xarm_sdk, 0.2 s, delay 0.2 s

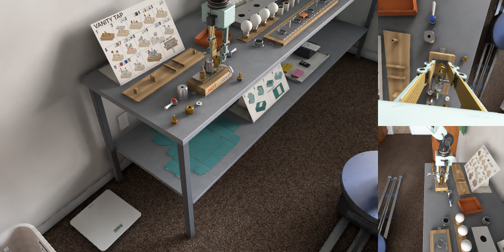R 849 375 914, -1 1 -100, -100 0 1, 41. Base. Camera -36 1519 1842, 50 -52 -69, -75 -66 -5
arm.set_servo_cartesian([848.5, 374.7, 914.1, 179.4, 0.3, -90.0])
arm.set_gripper_position(199)
base.move(0.0, 0.0, 0.0)

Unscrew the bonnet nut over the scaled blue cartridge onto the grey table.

arm.set_servo_cartesian([839.7, 382.9, 914.1, 180.0, 0.0, -90.1])
arm.set_gripper_position(198)
base.move(0.1, -0.1, -0.1)
